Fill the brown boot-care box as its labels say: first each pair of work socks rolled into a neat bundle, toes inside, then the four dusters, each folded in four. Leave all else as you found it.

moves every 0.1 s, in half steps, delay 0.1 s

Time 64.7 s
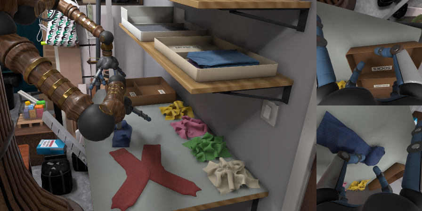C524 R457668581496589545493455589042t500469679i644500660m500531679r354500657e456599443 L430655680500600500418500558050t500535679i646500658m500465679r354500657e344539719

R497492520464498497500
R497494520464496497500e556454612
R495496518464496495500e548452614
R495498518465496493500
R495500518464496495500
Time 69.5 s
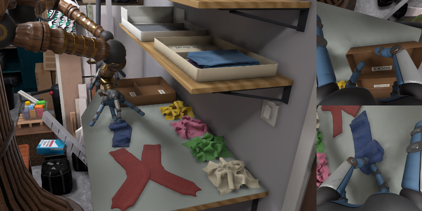C524 R453679602530574440467567566006t500488680i643500661m500514680r354500657e455575555 L430655680500600500418500558050t500535679i646500658m500465679r354500657e344538719

R501502496t500503498m500495497
R501504494t500515492i501500499m500479488r503500503
Rt500527483i498500502m500465475r507500506
Rt500533477i494500505m500456465r508500506
Ri492500506r508500506
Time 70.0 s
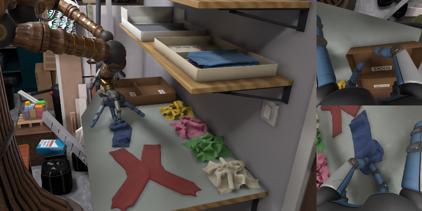C524 R453680601530574440467567566002t500490680i641500662m500511680r356500660e455576555 L430655680500600500418500558050t500535679i646500658m500465679r354500657e344539719

Rt500532477i491500506r508500506
Ri493500505r508500505
Ri492500505r508500505
Ri492500505r508500505
Rr508500505
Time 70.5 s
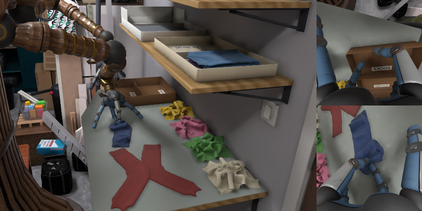C524 R453680601530574440467567566002t500490680i631500670m500511680r370500669e455576555 L430655680500600500418500558050t500535679i646500658m500465679r354500657e344539719

Ri495500503r508500505
R499498496502500500500i496500502r509500504
R501490494511502506500r508500504e521486481
R501482492519506509500i497500501e538478459
R504480488523508511500i497500501e545480446
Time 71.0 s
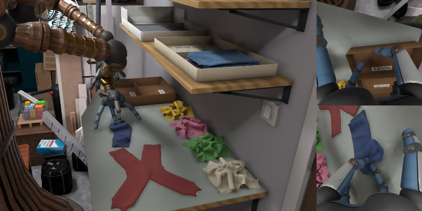C524 R453680601529577443466564569002t500490680i622500675m500511680r382500675e457574553 L430655680500600500418500558050t500535679i646500658m500465679r354500657e344539719

R502480486523508511500i497500501
R502478484523508511500i496500502
R503480482523506509500m500456464r501500500
R505482481523506509500i497500501
R503484478525508512500
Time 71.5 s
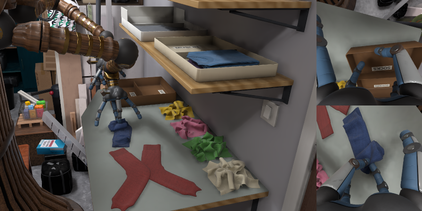C524 R454675598517590460465544583001t500491680i617500677m500512681r384500677e470569535 L430655680500600500418500558050t500535679i646500658m500465679r354500657e344539719

R504484476525508510500
R504484474523508510500e526494419
R504484474523508510500
R504488472523506508500
R504490470525506508500
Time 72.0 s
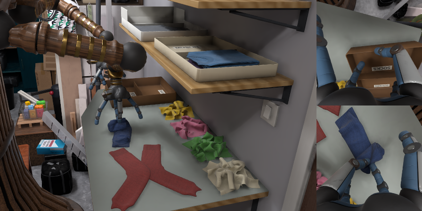C524 R455671593507598481469520593001t500491680i615500677m500512681r385500677e478568511 L430655680500600500418500558050t500535679i646500658m500465679r354500657e344539719

R504490470525508510500
R502492470523508510500
R502494470523506508500
R503496468525506506500e492516406
R505498468525508506500e486518405
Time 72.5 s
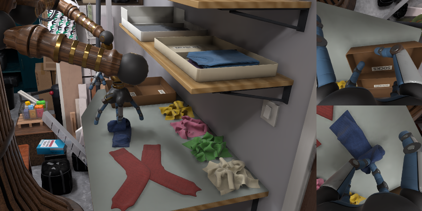C524 R456669586499600504474496597001t500492679i615500677m500512681r385500677e479572485 L430655680500600500418500558050t500535679i646500658m500465679r354500657e344539719

R503500468525508506500e480522406
R502502470525506506500e474528407
R502502472525506506500
R502504472525508506500
R502508472525508506500
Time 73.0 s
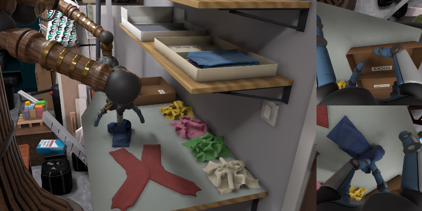C524 R457669579495596528482472594001t500492679i615500677m500512681r385500677e473578458 L430655680500600500418500558050t500535679i646500658m500465679r354500657e344539719

R502508474526506504500
R502510476524506504500
R499512480526508504500
R501514480526508504500
R501514482526508502500
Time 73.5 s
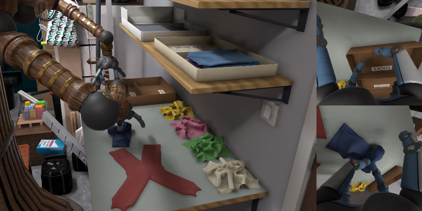C524 R458671573494586550490449586001t500492679i615500677m500512681r385500677e459588436 L430655680500600500418500558050t500535679i646500658m500465679r354500657e344539719

R500514484526508502500
R498516488526506502500
R500516490526506502500e457520465
R497516491522506501500e465514475
R499510494512504500500
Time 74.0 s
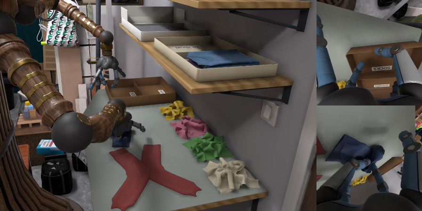C524 R459675571496571570496430571000t500493679i615500677m501513681r385500677e443596423 L430655680500600500418500558050t500535679i646500658m500465679r354500657e344539719

R498502498504502501500
hold
hold
hold
Rt500527480i502500499m499457465r498500499
R498496498t500514488i512500494m499473479r488500494
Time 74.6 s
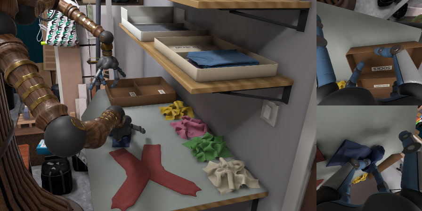C524 R459676570497567574498426567000t500493679i615500677m501513681r385500677e441598421 L430655680500600500418500558050t500535679i646500658m500465679r354500657e344539719

R498494498t500495497i521500489m499496493r477500487
R498494498t500486500i523500486m499509498r478500487
R498494498t500486501i518500488m499511499r484500489
R498494498t500488502i507500494m500513502r488500491
R498494500t500496501i506500495m500506501
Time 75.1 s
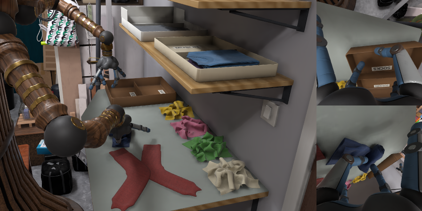C524 R459675570497567574498426567021t500479678i638500664m500520678r361500663e441597420 L430655680500600500418500558050t500535679i646500658m500465679r354500657e344539719

R498494500t500500501m500501501
Rt500502500
Ri505500496m500498500
Ri504500496
hold
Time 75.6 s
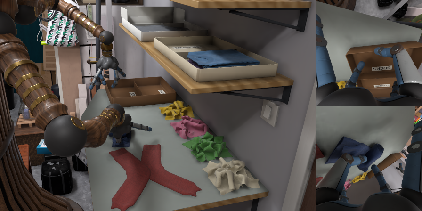C524 R459674571497567574498426567025t500478679i643500660m500522679r354500657e441597420 L430655680500600500418500558050t500535679i646500658m500465679r354500657e344539719

hold
R498490488t500498500m500503500
R499482478t500492500m500508500
R498482484494500499500t500491500m500510500
R499484494486500500500
